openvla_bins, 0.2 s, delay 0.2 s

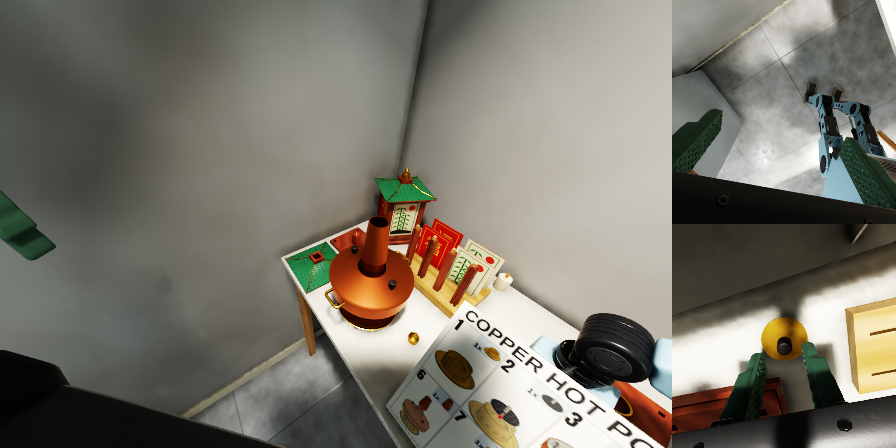R 416 345 464, 1 78 62, -54 -52 66, 34. L -355 13 228, 0 78 62, 98 12 -16, 110. Base. Camera 617, 0 -79 -62

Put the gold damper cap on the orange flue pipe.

128 133 132 128 128 128 78 128 128 128 128 128 128 255 128 128 128
